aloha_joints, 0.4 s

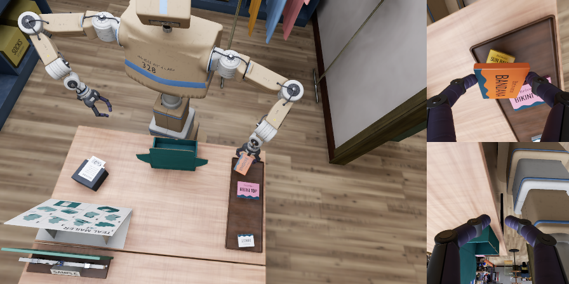R joints 84 76 -111 129 -47 2 -43, 241 -267 141, 0 50 -87, -100 0 0, 19, tips 0 -18 146, 0 17 147. L joints 83 87 -103 111 -69 -9 14, 254 505 117, 4 0 -100, 16 99 1, 66, tips 0 47 146, 0 -36 146. Torso joints 639. Base. Camera 797 316 1303, -44 0 -90, -26 96 13
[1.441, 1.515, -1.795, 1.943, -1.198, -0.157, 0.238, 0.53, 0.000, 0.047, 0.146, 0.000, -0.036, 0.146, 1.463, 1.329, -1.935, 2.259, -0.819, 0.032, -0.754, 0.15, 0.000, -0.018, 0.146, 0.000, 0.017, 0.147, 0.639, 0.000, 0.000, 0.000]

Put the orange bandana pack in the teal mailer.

[1.547, 1.258, -1.832, 2.276, -1.350, -0.205, 1.088, 0.41, 0.000, 0.036, 0.145, 0.000, -0.019, 0.143, 1.464, 1.329, -1.935, 2.259, -0.819, 0.032, -0.753, 0.15, 0.000, -0.018, 0.145, 0.000, 0.018, 0.147, 0.639, 0.000, 0.000, 0.001]
